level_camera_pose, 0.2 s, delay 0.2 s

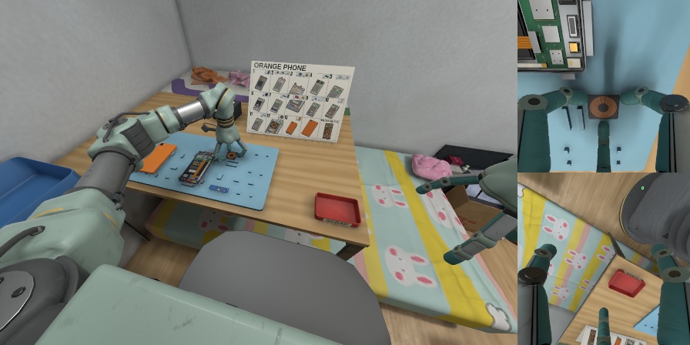R 377 303 141, 0 100 0, -97 0 26, 142, tips 0 -82 147, 71 41 147, -71 41 147. L -116 488 529, 0 100 0, -27 0 96, 51, tips 0 34 135, 29 -16 135, -29 -17 135. Base. Camera 501, 0 75 66, 100 0 0
R594576285500600500403500526142t500500500i500500500m500500500 L471622382500600500473500596051t500500500i500500500m500500500 B500500500

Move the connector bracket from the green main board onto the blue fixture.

L467617380499600500482500598056t500501500i502498500m498499500
